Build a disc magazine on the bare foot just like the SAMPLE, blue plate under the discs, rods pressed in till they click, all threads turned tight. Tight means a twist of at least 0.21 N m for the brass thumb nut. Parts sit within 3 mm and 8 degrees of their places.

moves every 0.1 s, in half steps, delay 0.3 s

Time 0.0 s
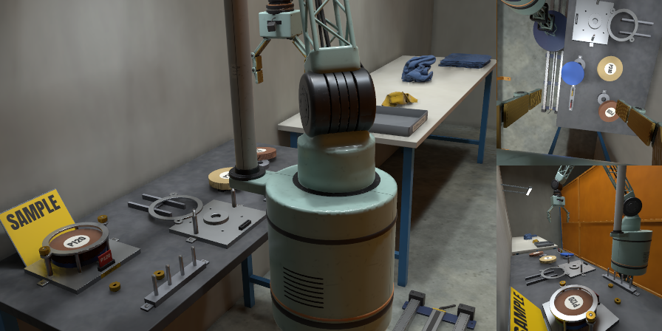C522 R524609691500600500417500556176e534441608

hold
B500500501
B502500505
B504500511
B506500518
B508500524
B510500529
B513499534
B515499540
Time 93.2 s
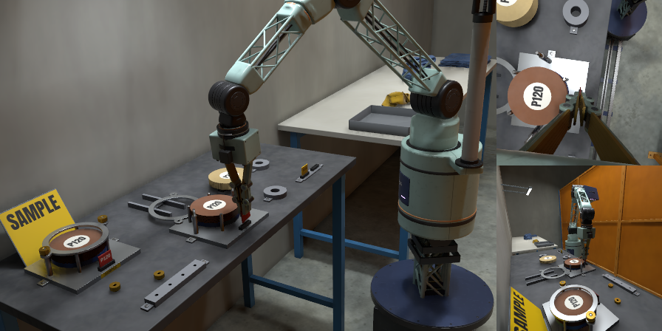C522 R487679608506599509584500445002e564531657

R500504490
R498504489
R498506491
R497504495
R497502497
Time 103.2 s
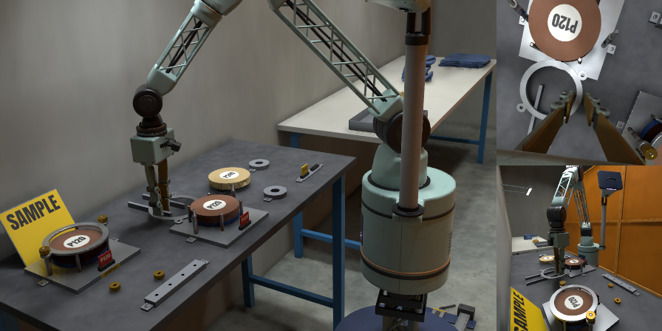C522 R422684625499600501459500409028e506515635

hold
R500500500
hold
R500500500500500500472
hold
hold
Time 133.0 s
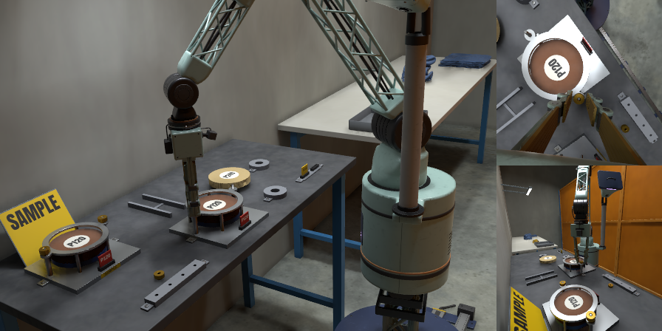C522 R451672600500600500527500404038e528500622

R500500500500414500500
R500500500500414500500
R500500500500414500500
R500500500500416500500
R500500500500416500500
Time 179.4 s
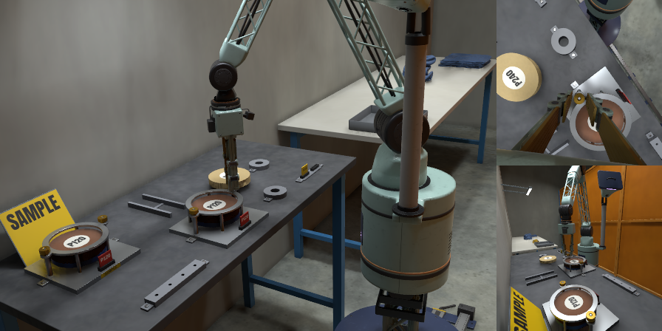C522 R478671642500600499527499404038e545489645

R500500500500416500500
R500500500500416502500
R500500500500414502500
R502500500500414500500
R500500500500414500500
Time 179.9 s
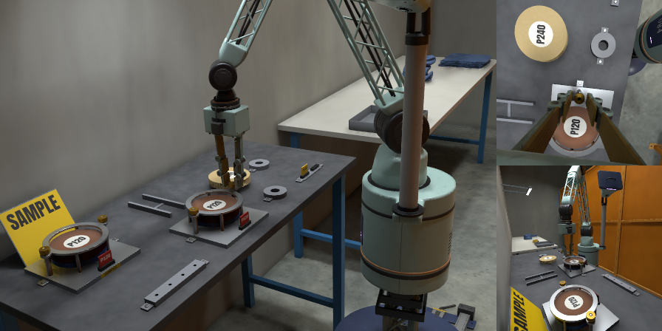C522 R478671642501600500586499449038e544489645

R500500500500416500500
R500500500500414500500
R500500500500414500500
R500500500500416500500
R500500500500416500500
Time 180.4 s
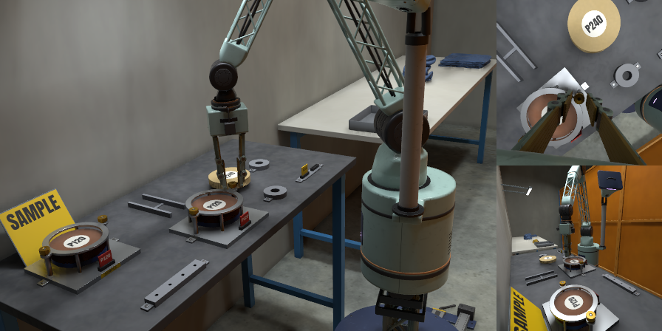C522 R478671642500600500597500524038e545489645

R500500500500414500500
R500500500500416500500
R500500500500426500500
R500500500500438500500
R500500500500462500500
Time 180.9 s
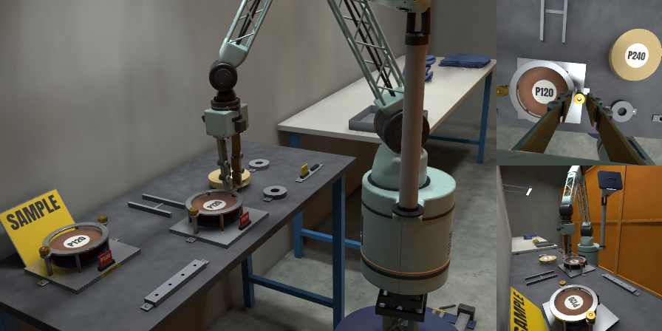C522 R478671642501600500559500581038e544489644

R500500500
R500502500500498500500
hold
R500500500
R500498502500500500474
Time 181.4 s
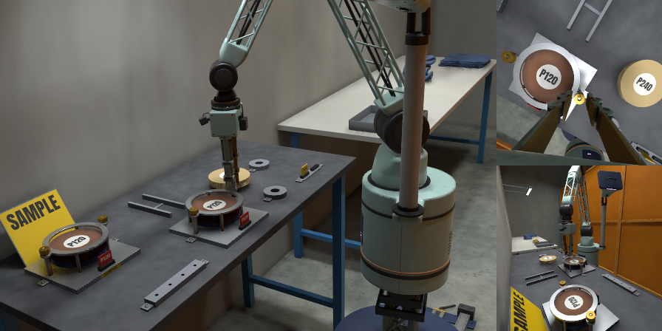C522 R478671641500600500518500598038e545489644

hold
R500500500
hold
hold
hold
R500500500500504500500
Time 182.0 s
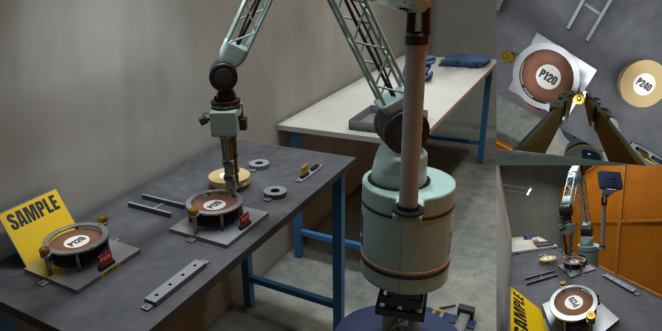C522 R478671642501600500517500598031e545489644

R500500500500522500500
R500500500500544500500
R500500500500566500500
R500500500500578500500
R500500500500584500500
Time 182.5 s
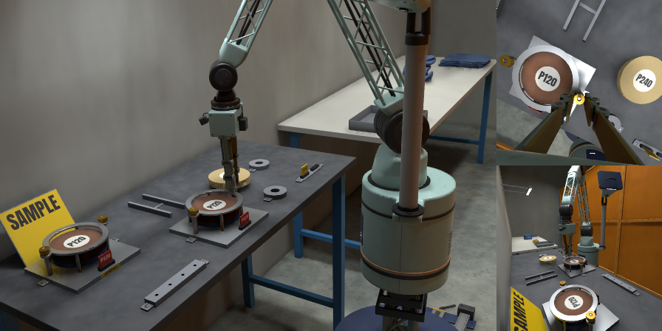C522 R478671642500600500527500596027e544489644

R500500500500586500500
R500500500500586500500
R500500500500586500500
R500500500500584500500
R500500500500584500500
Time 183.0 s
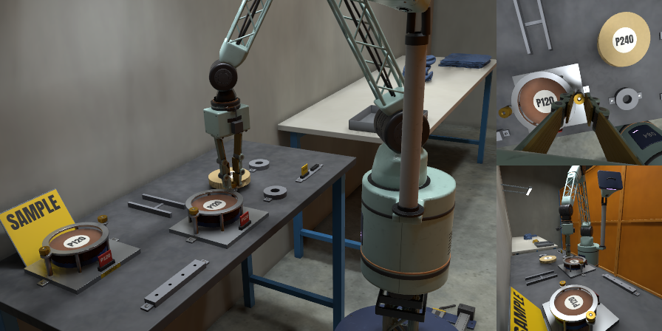C522 R478671642500600500584500555027e544489645

R500500500500586500500
R500500500500586500500
R500500500500586500500
R500500500500586500500
R500500500500586500500
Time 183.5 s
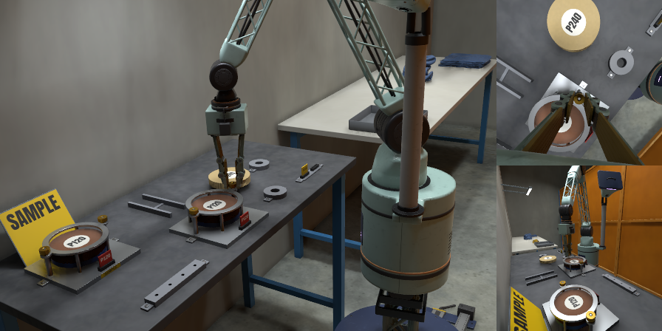C522 R478671642500600500598500481027e545489645

R500500500500584500500
R500500500500584498500
R498500500500586498500
R500500500500586500500
R500500500500586502500
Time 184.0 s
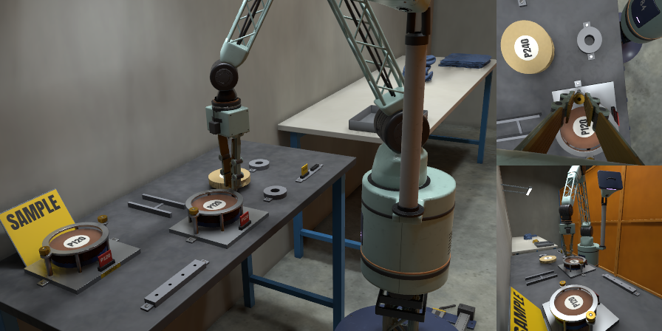C522 R478671642500600500557500418027e545489645

R500500500500586502500
R498500500500586498500
R498500500500586498500
R500500500500586500500
R500500500500586502500
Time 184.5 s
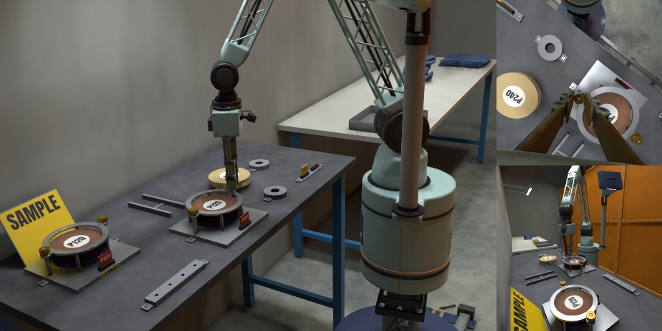C522 R478672642500600500484500401027e545489645

R500500500500584500500
R500500500500586500500
R500500500500586500500
R500500500500586500500
R500500502500584500500
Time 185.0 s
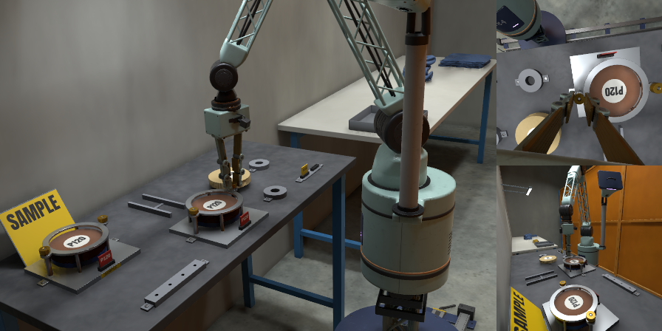C522 R478672642501600500420500440027e544489645

R500500502500586500500
R500500500500586500500
R500500500500586500500
R500500500500584500500
R500500500500586500500
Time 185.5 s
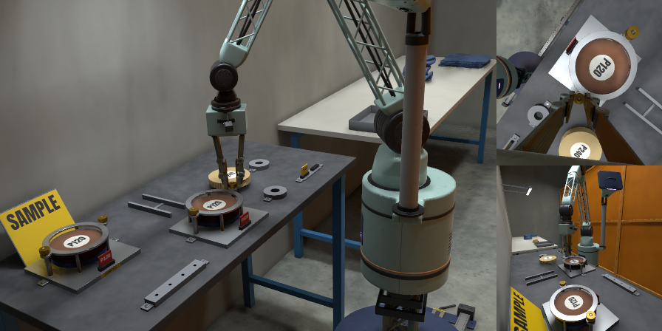C522 R478672641500600500401500514027e544489645

R500500500500586500500
R500500500500584500500
R500500500500576500500
R500500500500564500500
R500500500500542500500
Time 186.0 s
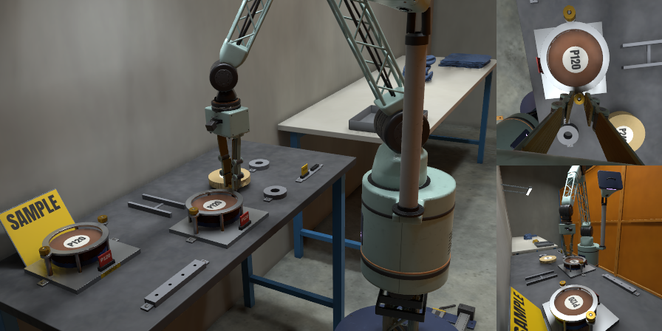C522 R478672642500600500438500579027e544490645

hold
hold
hold
R500500500500500500511
hold
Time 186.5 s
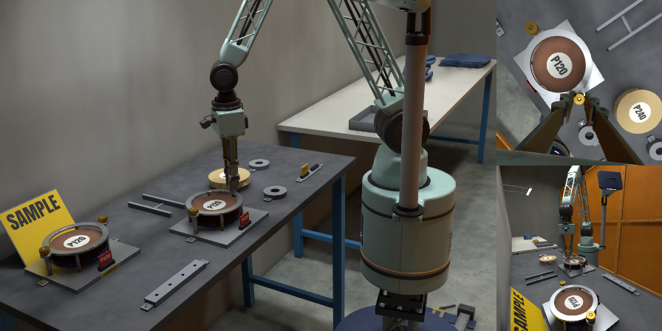C522 R478672642500600500473500596027e544489645

hold
hold
R500500500500490500500
R500500500500470500500
R500500500500446500500
R500500500500428500500
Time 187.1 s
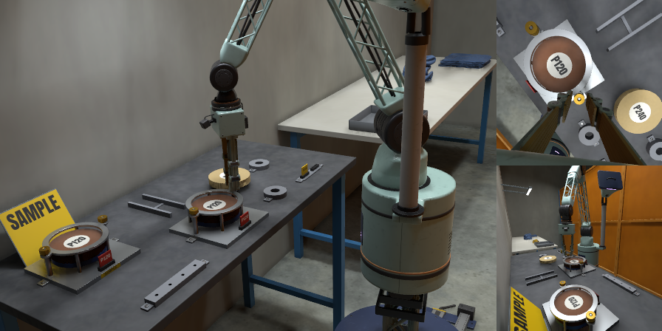C522 R478672642500600500473500596038e544489645

R500500500500418500500
R500500500500416500500
R500500500500416500500
R500500500500414500500
R500500500500414500500
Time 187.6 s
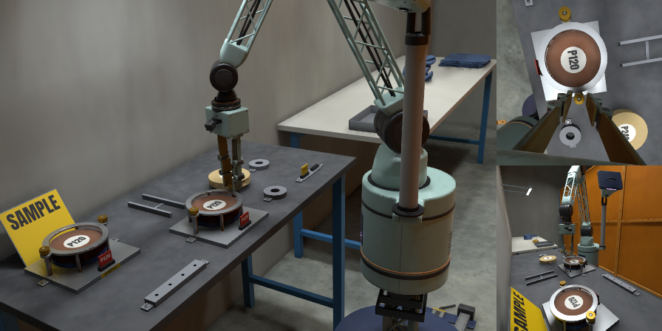C522 R478672642500600500431500572038e544489645

R500500500500414500500
R500500500500414500500
R500500500500414500500
R500500500500416500500
R500500500500416500500
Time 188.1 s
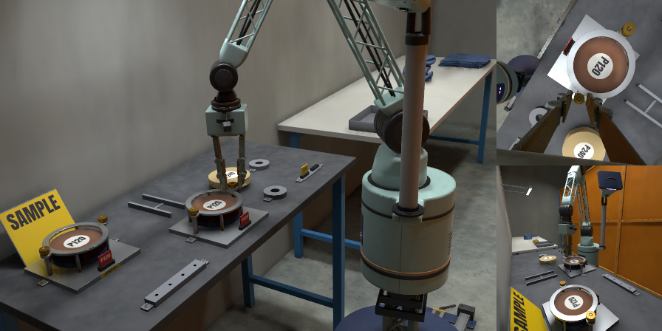C522 R478672642500600500400500504038e544489645

R500500500500414500500
R500500500500414500500
R500500500500416500500
R500500500500416500500
R500500500500414500500
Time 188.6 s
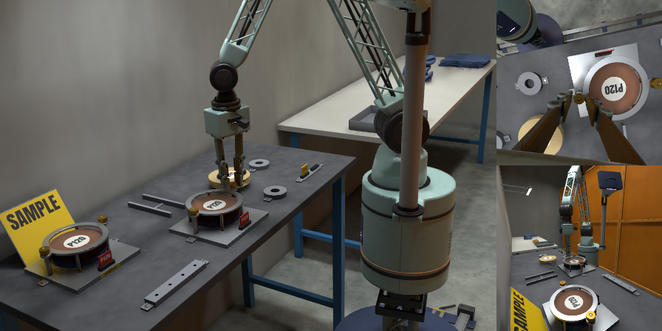C522 R478672642500600500426500433038e544489645

R500500500500414500500
R500500502500414500500
R500500502500416500500
R500500500500416500500
R500500498500416500500
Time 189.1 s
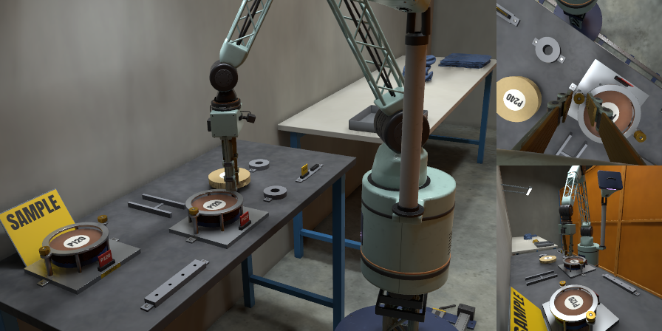C522 R478672641500600500493500400038e544489645

R500500500500414500500
R500500500500414500500
R500500500500414500500
R500500500500414500500
R500500500500416500500
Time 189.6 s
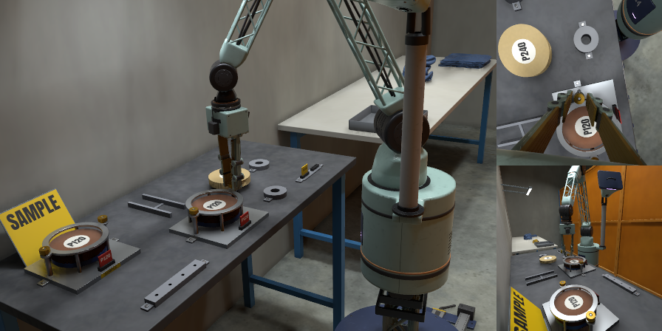C522 R478672642500600500564500424038e544490645

R500500500500416500500
R500500500500416500500
R500500500500416500500
R500500500500416500500
R500500500500414500500
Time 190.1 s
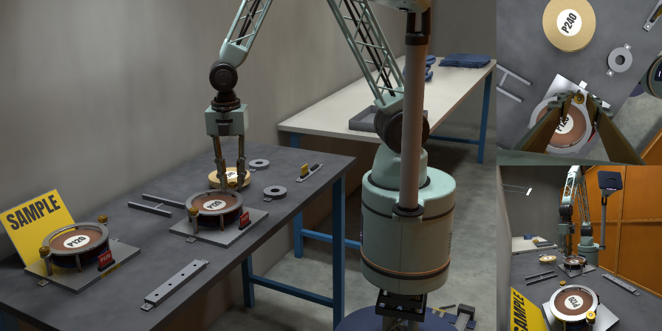C522 R478672642500600500600500490038e544490645

R500500500500414500500
R500500500498414500500
R500500500498416500500
R500500502500418500500
R500500500500428500500
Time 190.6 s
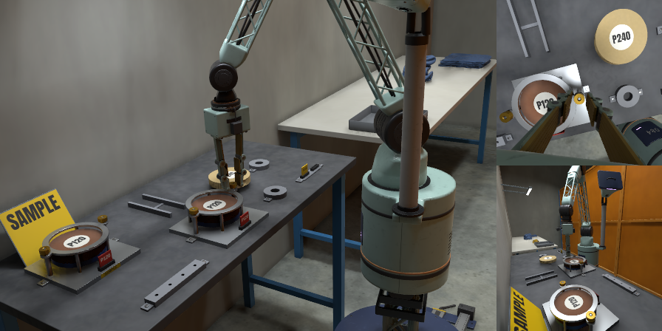C522 R478672642500600500578500562038e544490644

R500500500500444500500
R500500500500470500500
hold
hold
R500500500500500500474
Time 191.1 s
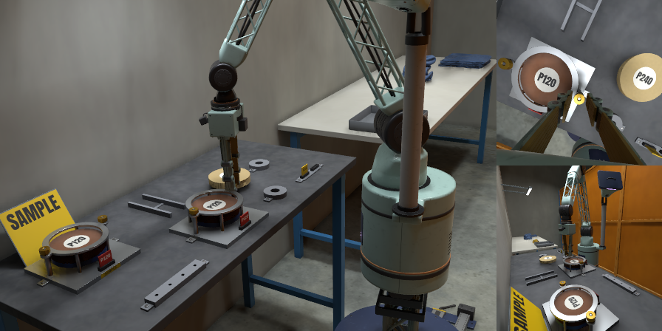C522 R478672642501600500523500597038e544490645

hold
hold
hold
hold
hold
R500500500500502500500
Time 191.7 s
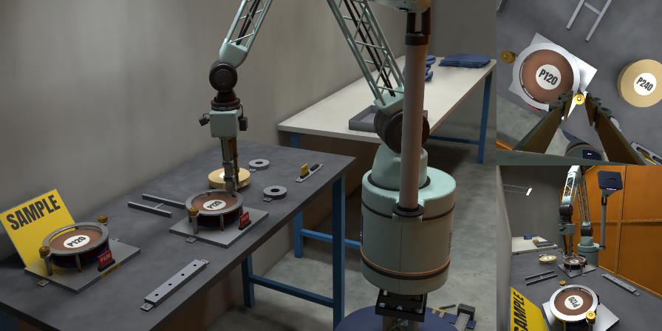C522 R478672642501600500518500598028e544490644

R500500500500518500500
R500500500500540500500
R500500500500562500500
R500500500500576500500
R500500500500584500500
R500500500500584500500
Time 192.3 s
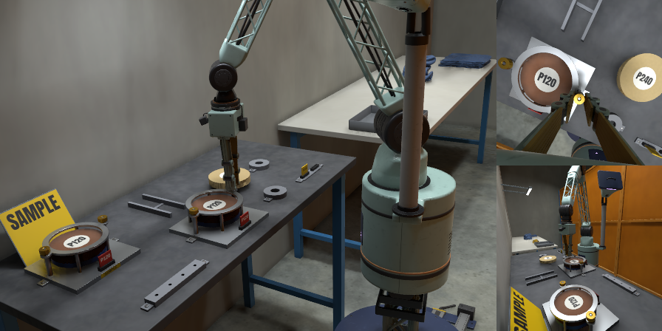C522 R478672642501600500531500595027e544490645

R500500500500586500500
R500500500500586500500
R500500500500586500500
R500500500500584500500
R500500500500584500500
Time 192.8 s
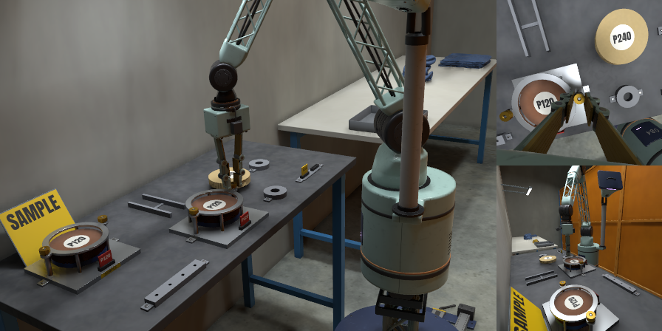C522 R478672642500600500587500550027e544490645

R500500500500586500500
R500500500500586500500
R500500500500584500500
R500500500500584498500
R500500500500586498500
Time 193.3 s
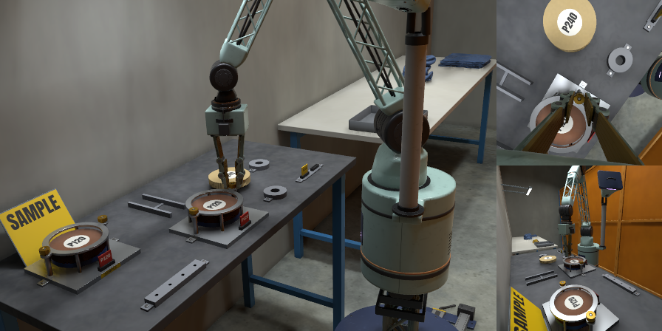C522 R478672642500600500597500476027e544489645

R500500500500586500500
R500500500500586500500
R500500500500586500500
R500500500500586498500
R500500500500586500500
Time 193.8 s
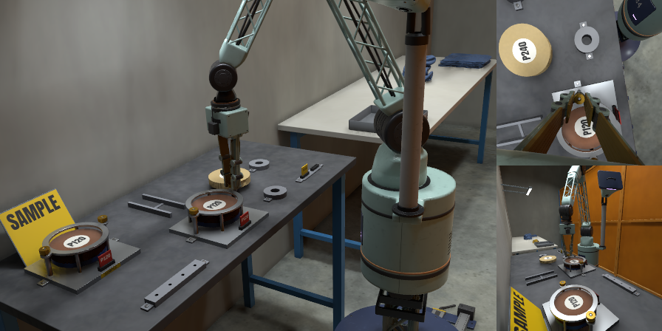C522 R478672642500600500553500415027e544490645

R500502500500586500500
R500502500500584500500
R500502500500586500500
R500502500500586500500
R500502500500584500500
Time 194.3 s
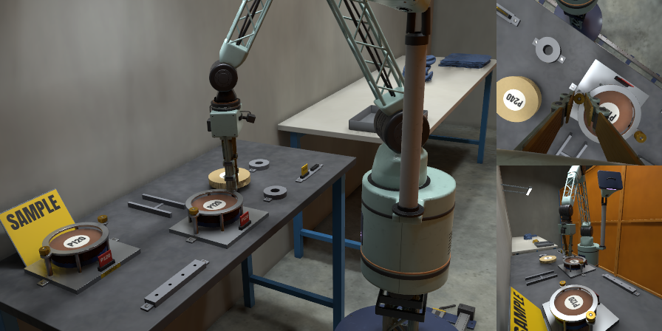C522 R478672642500600500479500402027e544490645

R500502500500584500500
R500502500500586500500
R500502500500586500500
R500502500500586500500
R500502500500586500500
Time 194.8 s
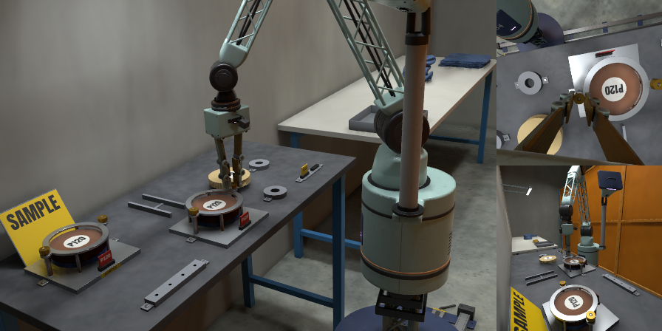C522 R478672642500600500417500444027e544490645

R500502500500586500500
R500502500498586500500
R500502500500586500500
R500502500500584500500
R500502500500586500500
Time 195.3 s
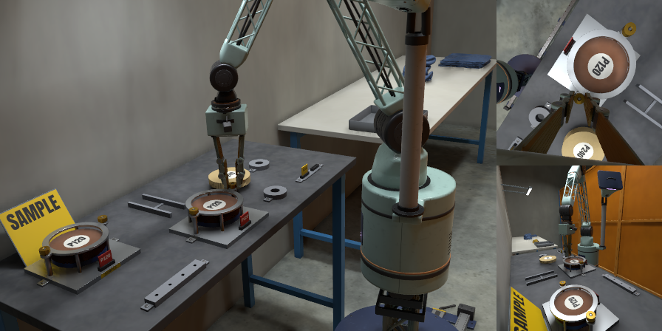C522 R478672642500600500402500518027e544490644

R500502500500586500500
R500502500500580500500
R500500500500568500500
R500500500500546500500
R500500500500520500500
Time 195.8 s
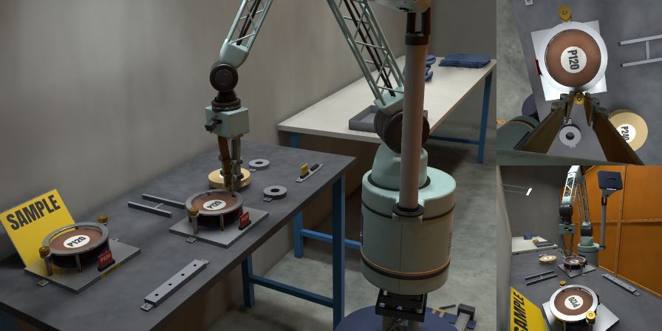C522 R478672642500600500442500582027e544490645

hold
hold
R500500500500500500511
hold
hold
hold
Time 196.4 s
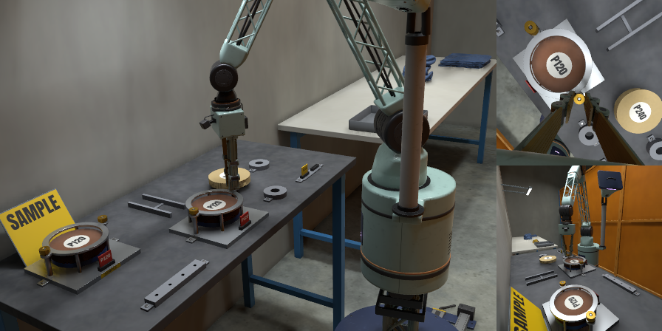C522 R478672642500600500473500596027e544490645

R500500500500494500500
R500500500500474500500
R500500500500452500500
R500500500500432500500
R500500500500420500500
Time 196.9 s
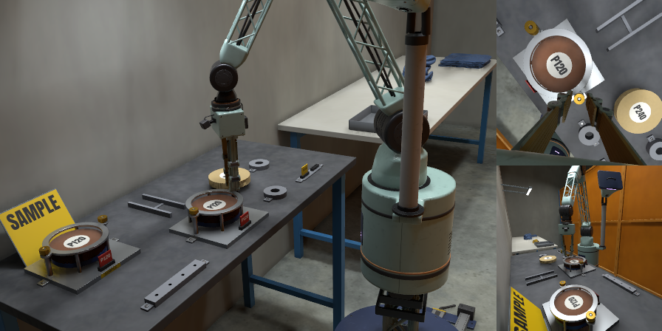C522 R478672642500600500473500596038e544490645

R500500500500414500500
R500500500500414500500
R500500500500414500500
R500500500500414500500
R500500500500416500500
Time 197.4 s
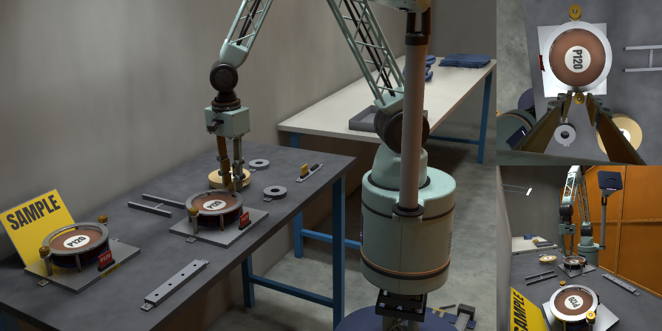C522 R478672642500600500423500563038e544490644

R500500500500416500500
R500500500500416500500
R500500500500414500500
R500500500500414500500
R500500500500414500500
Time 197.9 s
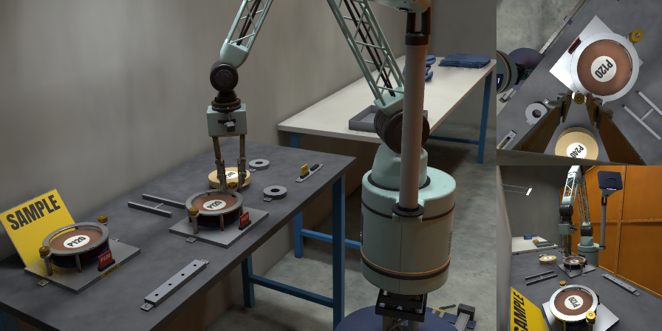C522 R478672642500600500400500492038e544490644

R500500500500414500500
R500500500500416500500
R500500502500416500500
R500500502500414500500
R500500500500414500500
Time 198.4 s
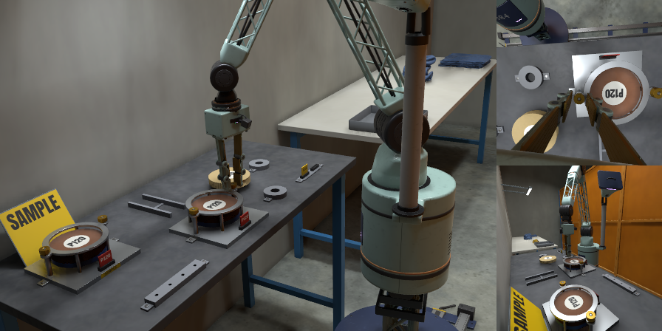C522 R478672641500600500435500424038e544489644

R500502498500416500500
R500502500500416500500
R500500500500414500500
R500498500500414500500
R500500500500414500500
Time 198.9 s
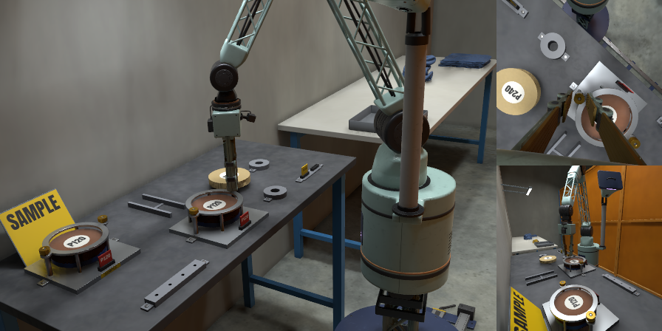C522 R478672642500600500505500400038e544490645

R500500500500414500500
R500500500500414500500
R500500500500416500500
R500500500500416500500
R500500500500414500500
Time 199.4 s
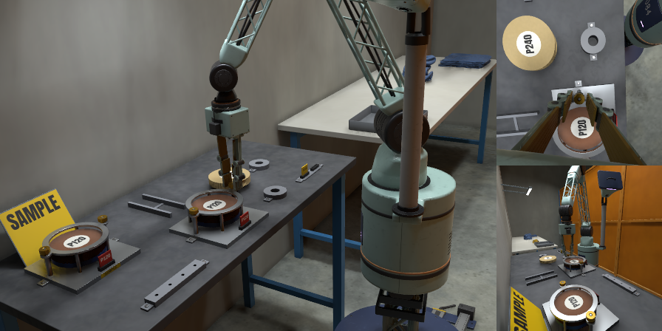C522 R478672642500600499574499432038e544490645

R500500500500414500500
R500500500500416500500
R500500500500416500500
R500500500500414502500
R498502500500414502500
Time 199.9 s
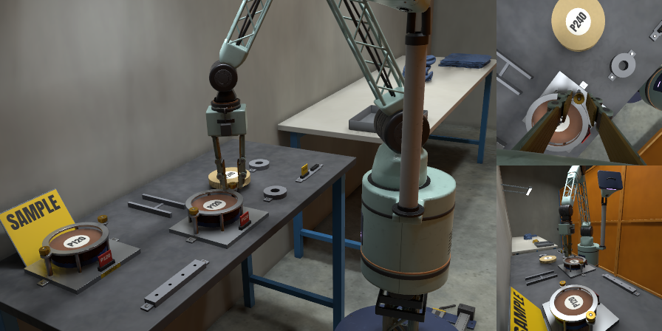C522 R478672642501600500600499503038e544490645

R500500500500414500500
R500500500500416500500
R500500500500418500500
R502500500500426500500
R500500500500438500500
